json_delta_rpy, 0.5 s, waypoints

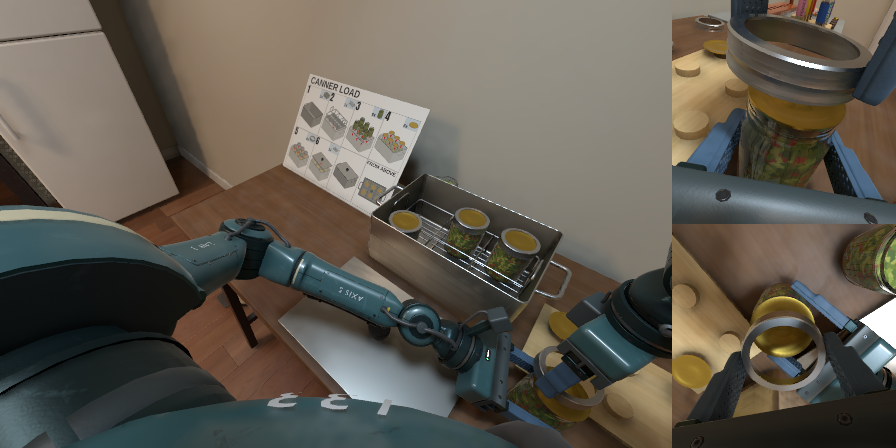R 373 -131 138, -1 1 -100, -83 56 2, 71. L 366 -140 57, 9 -96 -26, -100 -9 0, 69. Base. Head 33 43. Camera 99 46 519, 61 40 -68, 55 -83 0

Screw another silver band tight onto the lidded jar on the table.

{"right": {"position": {"x": -5.9, "y": -8.3, "z": -16.8}, "rotation": {"roll": 0.0, "pitch": 0.0, "yaw": -0.2}, "grip": 0.51}, "left": {"position": {"x": -0.3, "y": 0.2, "z": 0.3}, "rotation": {"roll": 0.0, "pitch": -0.1, "yaw": 0.0}, "grip": 0.45}, "head": {"pan": -0.2, "tilt": 0.0}}
